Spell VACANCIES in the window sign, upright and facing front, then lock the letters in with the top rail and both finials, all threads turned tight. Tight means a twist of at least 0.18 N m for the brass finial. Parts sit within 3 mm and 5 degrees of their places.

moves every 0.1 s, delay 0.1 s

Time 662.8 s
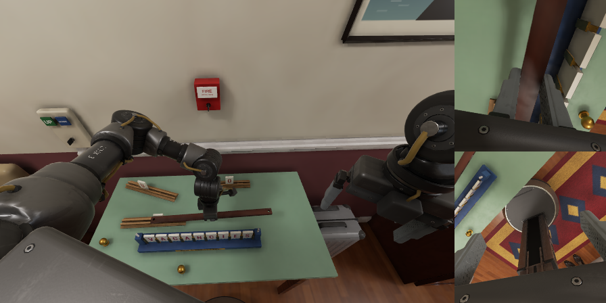C546 R559583285500600500586500448110e607485251 L482675329501600501504501400023e430580344 E520545

L470489462500502501500e485497499
L478494470e490499499
L487501482e494501499
L495505492e497503499
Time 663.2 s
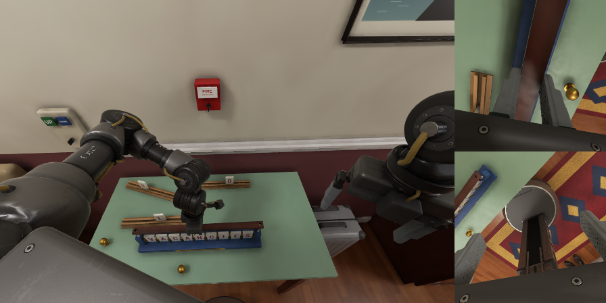C546 R559583285500600500586500448110e607486251 L471671316500600501502501400023e424579344 E520545

L499505498e499501500
L500503498
hold
hold
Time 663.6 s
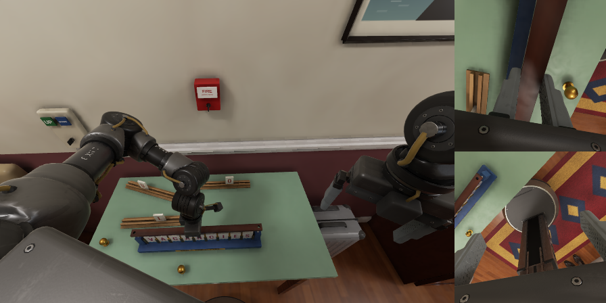C546 R559583285500600500586500448110e607485251 L471673315500600500502500400023e423580343 E520545

hold
hold
L499496498500501500500
L500494498500502500500
L500496498
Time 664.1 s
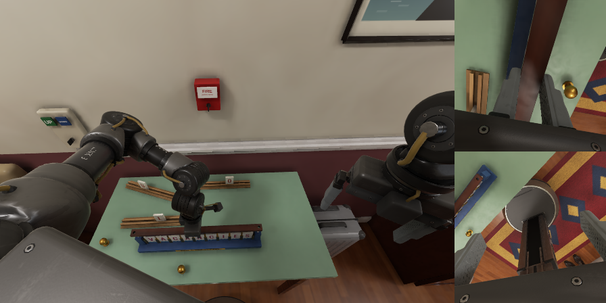C546 R559583285500600500586500448110e607485251 L471672315500600500502500400023e423580343 E520545

L500502498
hold
L500502498
hold
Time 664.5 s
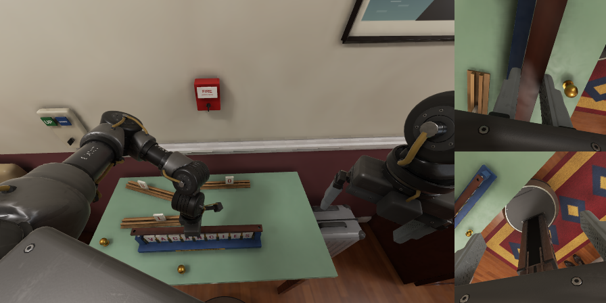C546 R559583285500600500586500448110e607485251 L471672315500600500501500400023e423580344 E520545

hold
hold
hold
L499500497
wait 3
L500502499
L500503499
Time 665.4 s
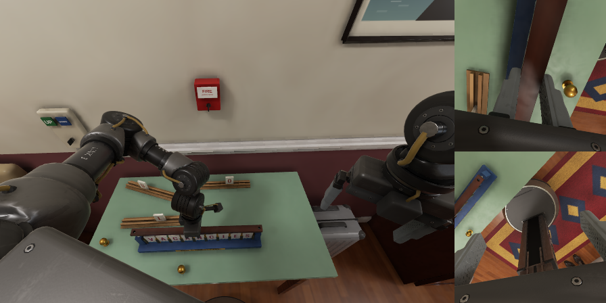C546 R559583285500600500586500448110e607485251 L471672315500600500501500400023e423580343 E520545

L500505499
L500506498
L499508498
L499507498
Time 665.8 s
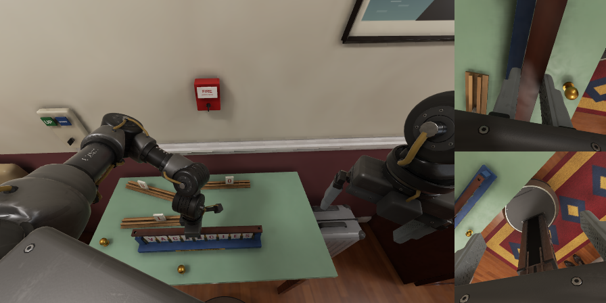C546 R559583285500600500586500448110e607485251 L471674315500600500501500400023e423581343 E520545

L499505499
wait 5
L499501499
L499501499500500501500
hold
hold
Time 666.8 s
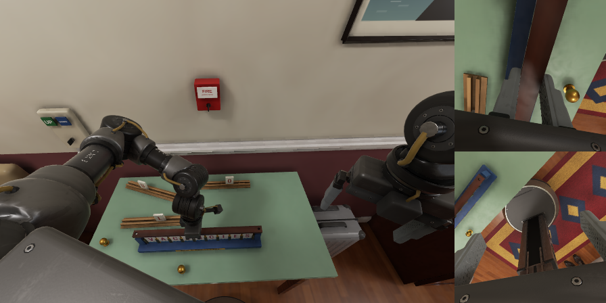C546 R559583285500600500586500448110e607485251 L471676315501600500501500400023e422583343 E520545

L499495499
L499489499
L499485499
L499486498
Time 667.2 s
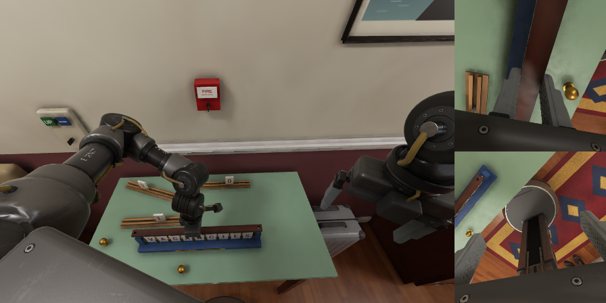C546 R559583285500600500586500448110e607485251 L470673315500600500501500400023e422581343 E520545

L500491498
hold
hold
hold
L501503498
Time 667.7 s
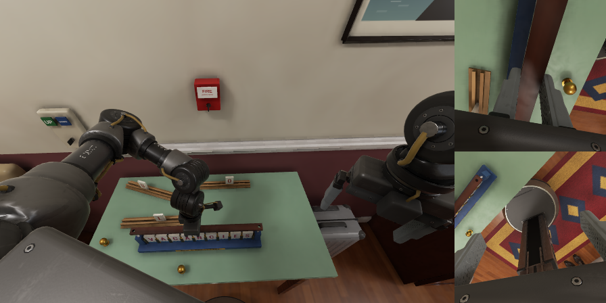C546 R559583285500600500586500448110e607485251 L470670315500600500501500400023e423578344 E520545

L501506498
L501507498500500501500
L500506498
L500504498
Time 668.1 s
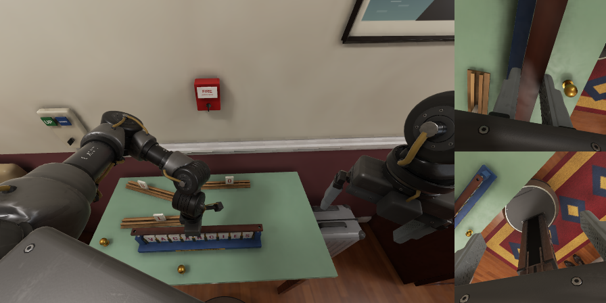C546 R559583285500600500586500448110e607485251 L471672315499600500501500400023e424580344 E520545

hold
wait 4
L500500498
hold
hold
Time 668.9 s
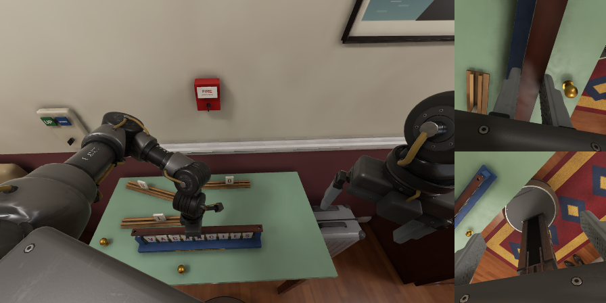C546 R559583285500600500586500448110e607485251 L471673315499600500501500400023e424580343 E520545

hold
L499501498
L499503498
L499506498
L499508498
L499508498
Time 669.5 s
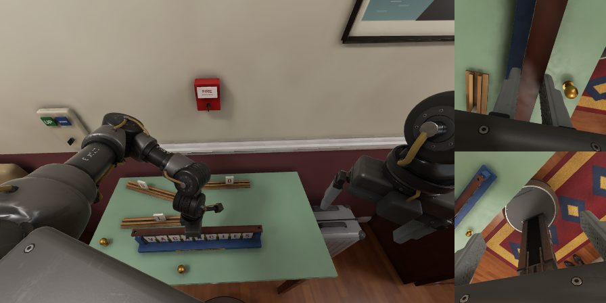C546 R559583285500600500586500448110e607485251 L471674315499600500501500400023e424581343 E520545

L500505498
hold
L499501498
hold
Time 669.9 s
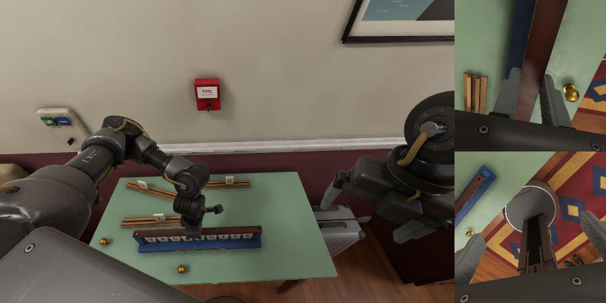C546 R559583285500600500586500448110e607485251 L471676315500600500501500400023e423583343 E520545

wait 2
L500504499
L500508499
L500510499
L499509498501500500519
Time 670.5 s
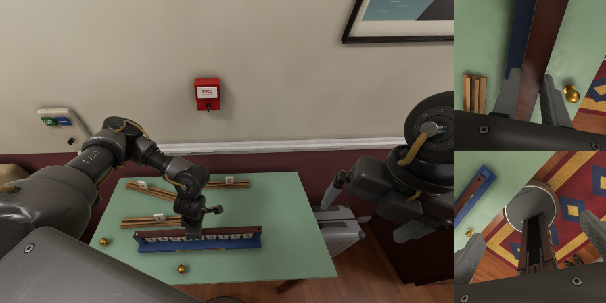C546 R559583285500600500586500448110e607485251 L471677315500600500501500400023e423584342 E520545

L499509498
hold
L500505500
hold
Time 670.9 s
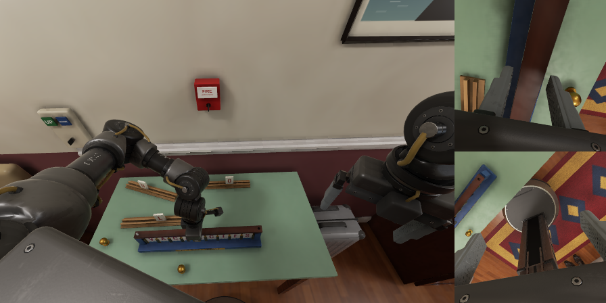C546 R559583285500600500586500448110e607486251 L471679315500600501501501400043e423586342 E520545

hold
hold
hold
L499500499500500501460
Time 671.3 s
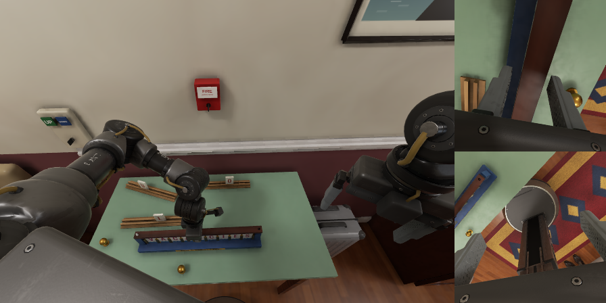C546 R559583285500600500586500448110e607485251 L471680315500600501501501400042e423586342 E520545

L499501499500500501460
L500501499500500500460
hold
L500500498
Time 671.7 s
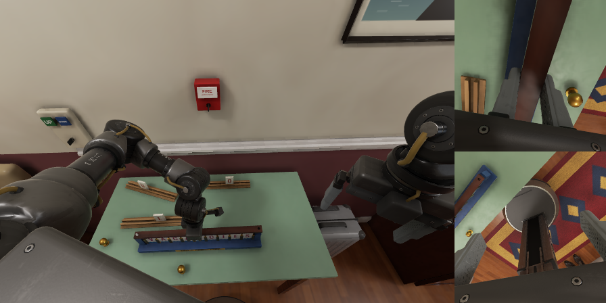C546 R559583285500600500586500448110e607485251 L471680315499600500501500400024e423586341 E520545

L500499498500499500500
L500498499
hold
hold
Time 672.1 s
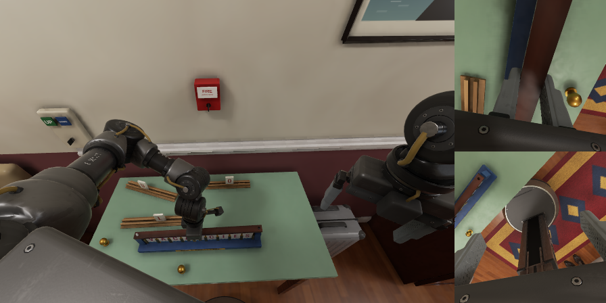C546 R559583285500600500586500448110e607485251 L471679315499600500502500400023e423585342 E520545

hold
hold
L499501498
L499503498500500501500e504497502
L499504498500500502500
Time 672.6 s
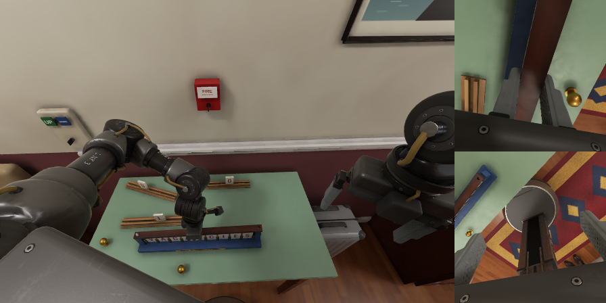C546 R559583285500600500586500448110e607485251 L471679315499600500502500400023e423585342 E520545

L500505499500500502500
L500506499500500502500
L499506498500500502500
L499505498500500502500
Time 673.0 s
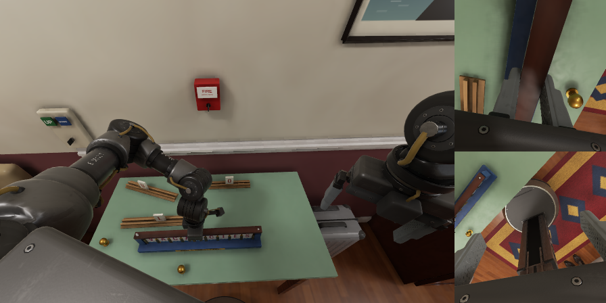C546 R559583285500600500586500448110e607485251 L471681315496600500502500400023e425586342 E520545

hold
L500502499
hold
hold
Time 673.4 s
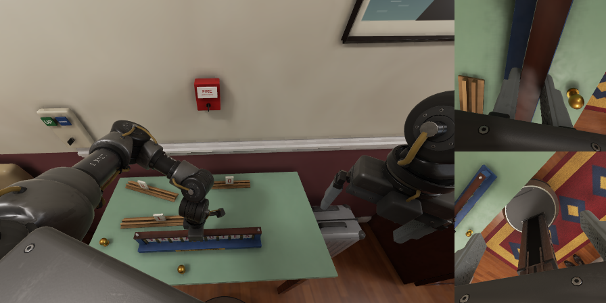C546 R559583285500600500586500448110e607485251 L471682315495600500502500400023e427586342 E520545

hold
L500500498500500500519
hold
hold
hold
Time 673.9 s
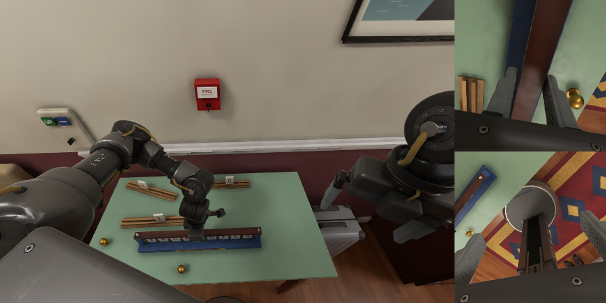C546 R559583285500600500586500448110e607485251 L471682315494600500502500400039e427586342 E520545

L497493498501499500500
L493479498501497500500e496481506
L484471499500493500500e489469508
L470473498500487500500e472468505
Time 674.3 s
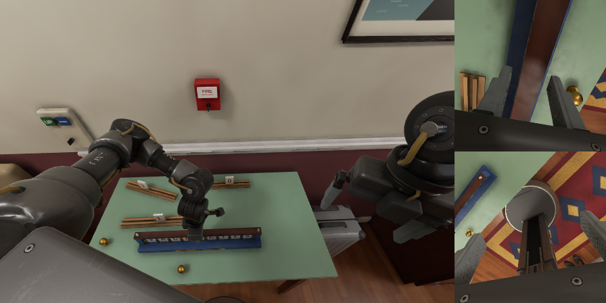C546 R559583285500600500586500448110e607485251 L470679315495600500504500400042e427584343 E520545

L459483497500482500500e456477498
L454492497500480499500
L454499497500480499500
L453501497500480500500
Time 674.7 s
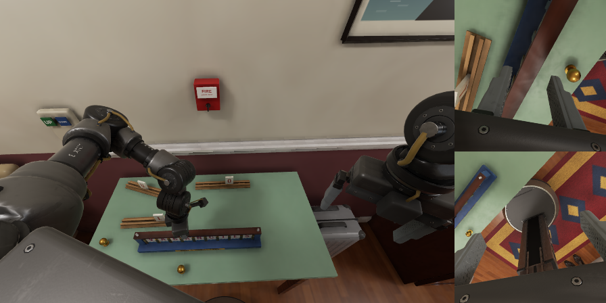C546 R559583285500600500586500448110e607486251 L456671315496600499525500403042e411575342 E520545

L454502497500480500500
L454502498500480500500
L454502497501480499500
L454502498501480499500
